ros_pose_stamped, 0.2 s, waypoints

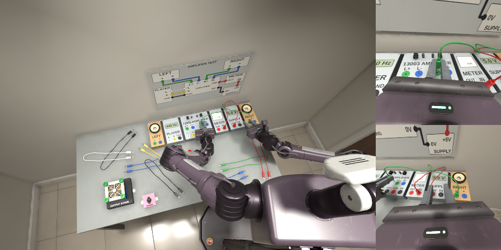R 563 19 969, 80 35 -48, 40 -92 0, 27. L 585 281 897, 93 12 -35, 13 -99 0, 11. Base. Camera -19 360 2067, 45 1 -89, 2 -100 0
right_pose: {position: {x: 0.5626, y: 0.0191, z: 0.9686}, orientation: {x: -0.843, y: -0.177, z: -0.498, w: 0.103}}
right_gripper: {position: 0.0268}
left_pose: {position: {x: 0.5854, y: 0.2809, z: 0.8975}, orientation: {x: -0.819, y: -0.053, z: -0.571, w: 0.038}}
left_gripper: {position: 0.0108}
base: {forward: 0.0000, left: 0.0000, turn_left: 0.000}

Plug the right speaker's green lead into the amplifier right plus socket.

right_pose: {position: {x: 0.5625, y: 0.0193, z: 0.9680}, orientation: {x: -0.843, y: -0.176, z: -0.497, w: 0.106}}
left_pose: {position: {x: 0.5885, y: 0.2818, z: 0.8944}, orientation: {x: -0.819, y: -0.053, z: -0.570, w: 0.038}}
left_gripper: {position: 0.0000}
base: {forward: 0.0003, left: 0.0006, turn_left: 0.000}
